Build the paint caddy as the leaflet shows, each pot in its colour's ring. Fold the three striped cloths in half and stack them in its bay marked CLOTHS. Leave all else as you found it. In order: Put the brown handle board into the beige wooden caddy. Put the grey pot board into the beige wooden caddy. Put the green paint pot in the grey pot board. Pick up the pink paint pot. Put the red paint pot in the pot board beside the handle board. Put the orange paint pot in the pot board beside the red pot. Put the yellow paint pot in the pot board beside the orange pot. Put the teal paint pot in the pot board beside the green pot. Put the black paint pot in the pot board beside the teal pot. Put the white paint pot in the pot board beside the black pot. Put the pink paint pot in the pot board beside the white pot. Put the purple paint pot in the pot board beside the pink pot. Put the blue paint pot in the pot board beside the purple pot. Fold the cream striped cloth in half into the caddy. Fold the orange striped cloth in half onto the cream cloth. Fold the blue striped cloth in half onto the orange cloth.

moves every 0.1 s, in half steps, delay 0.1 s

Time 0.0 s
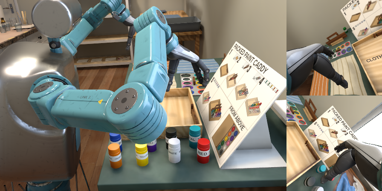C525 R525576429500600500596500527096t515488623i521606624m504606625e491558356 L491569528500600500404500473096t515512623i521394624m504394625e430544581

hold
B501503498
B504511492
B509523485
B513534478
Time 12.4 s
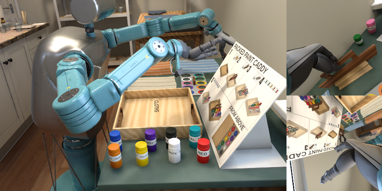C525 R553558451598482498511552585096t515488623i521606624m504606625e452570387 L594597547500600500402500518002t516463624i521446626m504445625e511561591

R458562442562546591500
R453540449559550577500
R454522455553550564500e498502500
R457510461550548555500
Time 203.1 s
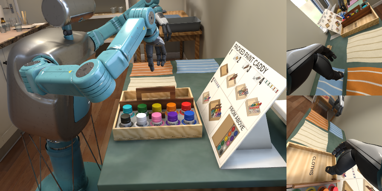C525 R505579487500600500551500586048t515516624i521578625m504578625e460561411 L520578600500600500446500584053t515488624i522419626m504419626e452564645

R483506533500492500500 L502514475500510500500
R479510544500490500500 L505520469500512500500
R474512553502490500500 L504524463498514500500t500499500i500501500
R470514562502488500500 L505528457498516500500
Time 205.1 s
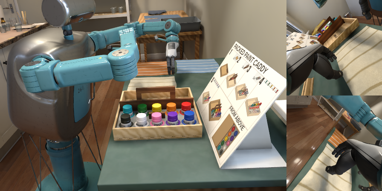C525 R477606553500600501512499599046t515516624i521578625m504577625e476565456 L526610553500600498508502600046t515484624i521422626m504422625e480569625

R494558513e502530512 L501546496500502500500
R499550504e503540504 L502540500
R500542502e500538502 L500532500
R500532500 L500522500
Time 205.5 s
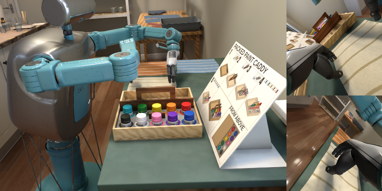C525 R476618557500600502511498599046t515516624i521578625m504577625e477570460 L526620551500600498510502599046t515484624i521422626m504422625e481573624

R500522498 L498514500
R500512498 L500510500
R500504500
hold
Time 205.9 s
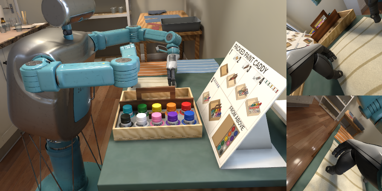C525 R476624557500600502511498599046t515516624i521578625m504577625e477574460 L526624551500600498510502599046t515484624i521422626m504422625e480574624

hold
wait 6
R500504500 L500504500
R500506500 L500506500
R500508500 L500508500
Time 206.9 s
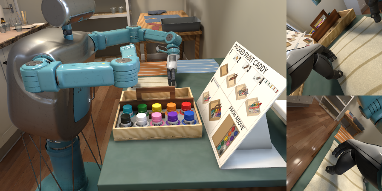C525 R476624557500600502511498599046t515516624i521578625m504577625e477574460 L526624551500600498510502599046t515484624i521422626m504422625e480574624

R500506500 L500508500
R500506500 L500508500
R500508500 L500508500
R500508500 L500508500
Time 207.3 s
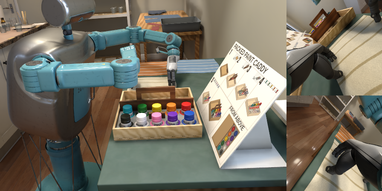C525 R476625557500600502511498599046t515516624i521578625m504577625e477575460 L526625551500600498510502599046t515484624i521422626m504422625e480575624

R500508500
Rt501500500
Li500501500
Rt501509499i500494499m500497499 Lt500491499i500506499m500502500
Rt502519497i500488498m500493498 Lt501481497i500513498m500506499
R502506500t503527494i500484497m500491498 Lt502473494i499517496m500508498
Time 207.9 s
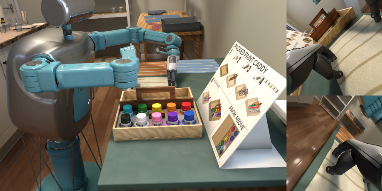C525 R476626557500600501511499599046t515516624i521577625m504577625e476575460 L526625551500600499510501599046t515484624i521423625m504423625e480575624

Rt503529493i499486497m500491498 L500508500t502472493i499515496m500509498
Rt500493502i500506502m500502502 Lt501484496i500509498m500508499
Ri500512503 Lt500500501i500502501m500506500
R500500500i501512503m500506503 L500500500t500503502i500501501m500505500
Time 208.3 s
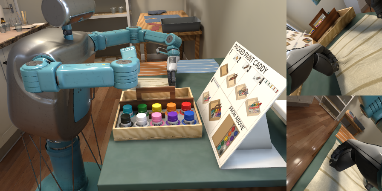C525 R476626557500600502511498599011t517540620i520562623m504568623e476575460 L526626551500600498510502599006t517457618i520441622m504430623e480575624

Rt499487502i501508501m500504501 Lt500501501i500502500m500505500
Rt499489502i501505501m500503501 Lt500498500i500503500m500506500
Rt499488501 Lt500497500i500503500
Rm500502500 Lt500497500i500503500m501504500
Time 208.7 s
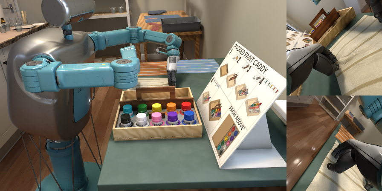C525 R476626557500600502511498599032t516526624i521574625m504573626e477575460 L526626551500600498510502599005t517459620i520442622m504435623e480575624

Rt499489501m500501500 Lt499500501i500501500
Rt499495501i499498500m500498500 Lm500503500
Rt500502501i499493500m500494500 L500504502t500492497i500507498m500505499
Rt500503500 Lt502483493i500513496m500508498
